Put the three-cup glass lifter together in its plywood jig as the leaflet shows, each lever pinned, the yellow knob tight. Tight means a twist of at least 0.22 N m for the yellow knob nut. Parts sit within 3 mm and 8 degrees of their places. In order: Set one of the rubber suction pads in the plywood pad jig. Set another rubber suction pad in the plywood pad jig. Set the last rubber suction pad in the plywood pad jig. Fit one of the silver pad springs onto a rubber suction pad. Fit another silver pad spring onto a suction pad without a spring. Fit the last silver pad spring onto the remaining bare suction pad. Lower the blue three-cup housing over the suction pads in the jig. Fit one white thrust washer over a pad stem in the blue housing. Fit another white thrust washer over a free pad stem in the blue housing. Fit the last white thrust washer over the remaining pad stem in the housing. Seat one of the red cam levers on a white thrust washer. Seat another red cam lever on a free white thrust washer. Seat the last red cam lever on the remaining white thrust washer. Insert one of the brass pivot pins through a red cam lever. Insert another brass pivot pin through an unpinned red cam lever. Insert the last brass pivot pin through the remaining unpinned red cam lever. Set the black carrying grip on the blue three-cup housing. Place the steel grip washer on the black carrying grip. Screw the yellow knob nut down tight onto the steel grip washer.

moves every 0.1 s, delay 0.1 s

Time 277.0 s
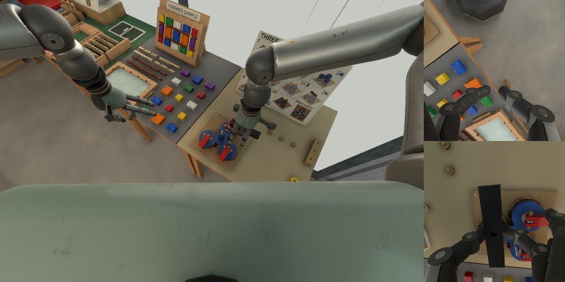C564 R527639331507599509448511415020t500480644i523577645m500518646r477587642e587533320 L418621332500600500405500470010t500515645i523398629m500487646r477398629e366527286

R457498501502504499500e447491510
R472505501e460493505
R486510500501501500500e480505503
R496506500e494506502
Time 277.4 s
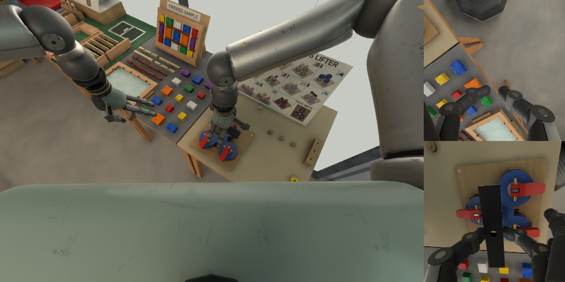C564 R510639332509599512444515418020t500480644i523577645m500518646r477587642e566529325 L419621332500600500405500470010t500515645i523398629m500487646r477398629e367527286

hold
hold
R501500498
hold
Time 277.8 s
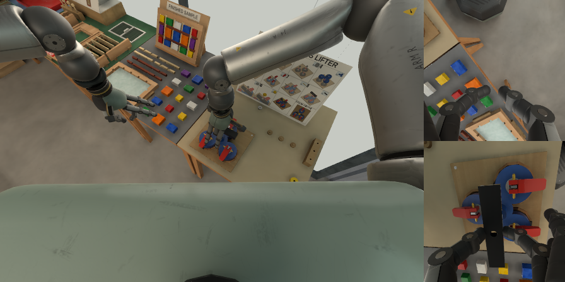C564 R508642332509599513444515419020t500480644i523577645m500518646r477587642e564531325 L419622332500600500405500470010t500515645i523398629m500487646r477398629e367527286

hold
R502499499
hold
hold
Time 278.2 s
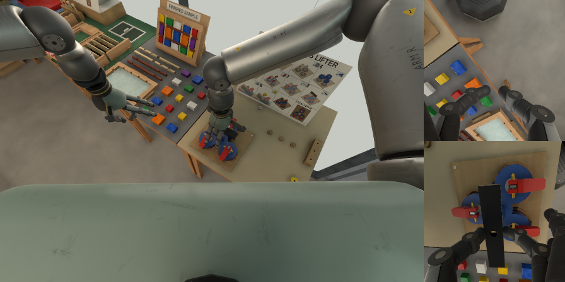C564 R508642332509599513444515419020t500480644i523577645m500518646r477587642e564531325 L419622332500600500405500470010t500515645i523398629m500487646r477398629e367527286

hold
hold
hold
R501501499498500501500
R501504499495500503500
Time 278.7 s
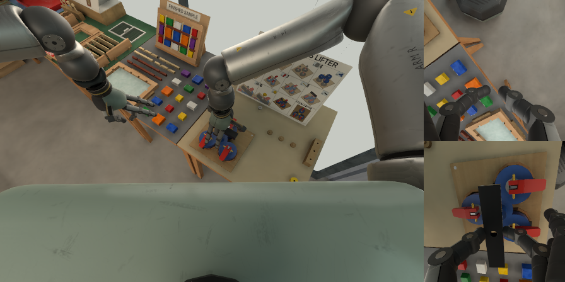C564 R508642332509599513444515419020t500480644i523577645m500518646r477587642e564531325 L419622332500600500405500470010t500515645i523398629m500487646r477398629e367527286

R501505499494499504500
R501504500495499503500
R501504499
R500505499
